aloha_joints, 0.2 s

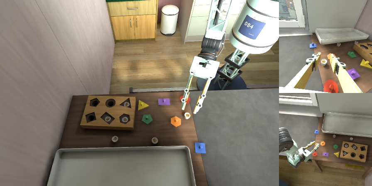R joints -1 64 128 154 68 -6, 825 146 75, 73 41 -55, 49 -87 -1, 44. Torso joints 290. Base. Camera 1230 319 775, -31 -47 -83, -80 60 -4
[-0.013, 1.121, 2.233, 2.691, 1.179, -0.100, 0.25, 0.290, 0.000, 0.000, 0.000]

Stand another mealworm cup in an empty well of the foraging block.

[-0.014, 1.130, 2.233, 2.686, 1.190, -0.117, 0.25, 0.290, 0.000, 0.000, 0.000]
